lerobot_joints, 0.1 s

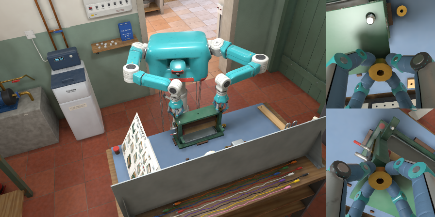R joints 94 24 -80 77 -84 86 154, 476 -16 233, 0 -1 -100, -12 99 -1, 22, tips 0 -18 123, 17 0 122, 0 18 122, -18 0 122. L joints 72 63 -65 110 -90 90 -153, 436 257 230, 1 0 -100, -83 56 -1, 22, tips 0 18 122, 18 0 122, 0 -18 122, -18 0 123. Torso joints 566. Base. Camera 1572 38 1292, -73 -9 -67, -4 100 -8
{"right_j1.pos": 93.7, "right_j2.pos": 23.6, "right_j3.pos": -79.7, "right_j4.pos": 76.6, "right_j5.pos": -83.7, "right_j6.pos": 85.8, "right_j7.pos": 153.8, "right_grip.pos": 17, "right_thumb_x.pos": 0.0, "right_thumb_y.pos": -17.7, "right_thumb_z.pos": 122.5, "right_index_x.pos": 17.0, "right_index_y.pos": 0.0, "right_index_z.pos": 122.3, "right_middle_x.pos": 0.0, "right_middle_y.pos": 17.6, "right_middle_z.pos": 122.3, "right_ring_x.pos": -18.3, "right_ring_y.pos": 0.0, "right_ring_z.pos": 122.3, "left_j1.pos": 72.3, "left_j2.pos": 63.5, "left_j3.pos": -64.5, "left_j4.pos": 109.8, "left_j5.pos": -89.8, "left_j6.pos": 90.3, "left_j7.pos": -153.0, "left_grip.pos": 18, "left_thumb_x.pos": 0.0, "left_thumb_y.pos": 17.7, "left_thumb_z.pos": 122.4, "left_index_x.pos": 17.9, "left_index_y.pos": 0.0, "left_index_z.pos": 122.0, "left_middle_x.pos": 0.0, "left_middle_y.pos": -17.9, "left_middle_z.pos": 122.3, "left_ring_x.pos": -17.7, "left_ring_y.pos": 0.0, "left_ring_z.pos": 122.6, "t1.pos": 565.5, "forward.pos": 0.0, "left.pos": 0.0, "turn_left.pos": 0.0}

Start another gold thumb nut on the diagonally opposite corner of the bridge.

{"right_j1.pos": 93.5, "right_j2.pos": 23.5, "right_j3.pos": -79.4, "right_j4.pos": 76.3, "right_j5.pos": -83.7, "right_j6.pos": 86.0, "right_j7.pos": 144.9, "right_grip.pos": 20, "right_thumb_x.pos": 0.0, "right_thumb_y.pos": -20.1, "right_thumb_z.pos": 122.4, "right_index_x.pos": 19.6, "right_index_y.pos": 0.0, "right_index_z.pos": 122.2, "right_middle_x.pos": 0.0, "right_middle_y.pos": 20.2, "right_middle_z.pos": 122.3, "right_ring_x.pos": -20.8, "right_ring_y.pos": 0.0, "right_ring_z.pos": 122.3, "left_j1.pos": 72.1, "left_j2.pos": 63.3, "left_j3.pos": -64.3, "left_j4.pos": 109.8, "left_j5.pos": -89.8, "left_j6.pos": 90.6, "left_j7.pos": -144.4, "left_grip.pos": 20, "left_thumb_x.pos": 0.0, "left_thumb_y.pos": 20.2, "left_thumb_z.pos": 122.3, "left_index_x.pos": 20.5, "left_index_y.pos": 0.0, "left_index_z.pos": 122.1, "left_middle_x.pos": 0.0, "left_middle_y.pos": -20.4, "left_middle_z.pos": 122.3, "left_ring_x.pos": -20.2, "left_ring_y.pos": 0.0, "left_ring_z.pos": 122.5, "t1.pos": 565.5, "forward.pos": -0.2, "left.pos": 0.0, "turn_left.pos": 0.0}
